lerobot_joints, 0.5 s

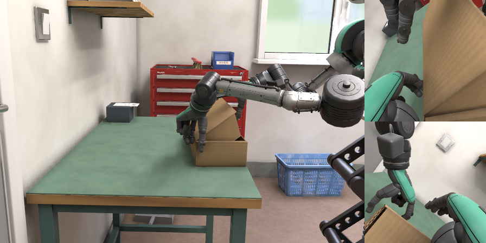R joints 48 14 -58 107 -8 -71 52, 561 69 933, 49 10 -87, 84 21 50, 96, tips 15 -10 123, 21 104 125, 4 106 125, -12 107 122, -28 104 102. L joints 65 30 -49 63 79 -67 -44, 636 152 848, 0 0 -100, -49 87 0, 70, tips 15 -4 124, 23 -89 125, 6 -89 125, -10 -41 66, -22 -39 60. Torso joints 235. Base. Camera 565 1176 1152, 11 -97 -22, -99 -11 2
{"right_j1.pos": 47.9, "right_j2.pos": 14.0, "right_j3.pos": -57.5, "right_j4.pos": 106.5, "right_j5.pos": -8.4, "right_j6.pos": -70.8, "right_j7.pos": 51.7, "right_grip.pos": 100, "right_thumb_x.pos": 15.2, "right_thumb_y.pos": -10.0, "right_thumb_z.pos": 123.0, "right_index_x.pos": 21.1, "right_index_y.pos": 103.9, "right_index_z.pos": 124.8, "right_middle_x.pos": 3.8, "right_middle_y.pos": 106.3, "right_middle_z.pos": 125.4, "right_ring_x.pos": -12.3, "right_ring_y.pos": 107.1, "right_ring_z.pos": 121.7, "right_little_x.pos": -27.9, "right_little_y.pos": 104.0, "right_little_z.pos": 102.4, "left_j1.pos": 65.3, "left_j2.pos": 29.7, "left_j3.pos": -49.2, "left_j4.pos": 62.9, "left_j5.pos": 79.4, "left_j6.pos": -67.5, "left_j7.pos": -43.6, "left_grip.pos": 72, "left_thumb_x.pos": 14.9, "left_thumb_y.pos": -4.4, "left_thumb_z.pos": 124.3, "left_index_x.pos": 23.5, "left_index_y.pos": -88.8, "left_index_z.pos": 125.1, "left_middle_x.pos": 6.4, "left_middle_y.pos": -89.0, "left_middle_z.pos": 125.3, "left_ring_x.pos": -9.7, "left_ring_y.pos": -40.7, "left_ring_z.pos": 66.0, "left_little_x.pos": -21.6, "left_little_y.pos": -39.1, "left_little_z.pos": 59.6, "t1.pos": 234.6, "forward.pos": 0.0, "left.pos": 0.0, "turn_left.pos": 0.0}

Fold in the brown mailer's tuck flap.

{"right_j1.pos": 45.5, "right_j2.pos": 15.1, "right_j3.pos": -59.1, "right_j4.pos": 106.3, "right_j5.pos": -11.5, "right_j6.pos": -68.5, "right_j7.pos": 54.1, "right_grip.pos": 100, "right_thumb_x.pos": 15.5, "right_thumb_y.pos": -8.4, "right_thumb_z.pos": 124.2, "right_index_x.pos": 21.1, "right_index_y.pos": 105.5, "right_index_z.pos": 124.3, "right_middle_x.pos": 3.9, "right_middle_y.pos": 106.0, "right_middle_z.pos": 125.3, "right_ring_x.pos": -12.2, "right_ring_y.pos": 106.3, "right_ring_z.pos": 121.6, "right_little_x.pos": -27.9, "right_little_y.pos": 104.2, "right_little_z.pos": 102.4, "left_j1.pos": 65.3, "left_j2.pos": 29.7, "left_j3.pos": -49.2, "left_j4.pos": 62.8, "left_j5.pos": 79.4, "left_j6.pos": -67.5, "left_j7.pos": -43.8, "left_grip.pos": 73, "left_thumb_x.pos": 15.0, "left_thumb_y.pos": -3.8, "left_thumb_z.pos": 124.2, "left_index_x.pos": 24.4, "left_index_y.pos": -89.8, "left_index_z.pos": 124.9, "left_middle_x.pos": 6.4, "left_middle_y.pos": -89.2, "left_middle_z.pos": 125.3, "left_ring_x.pos": -9.7, "left_ring_y.pos": -40.9, "left_ring_z.pos": 66.2, "left_little_x.pos": -21.4, "left_little_y.pos": -39.1, "left_little_z.pos": 59.6, "t1.pos": 234.8, "forward.pos": 0.1, "left.pos": -0.1, "turn_left.pos": 0.0}
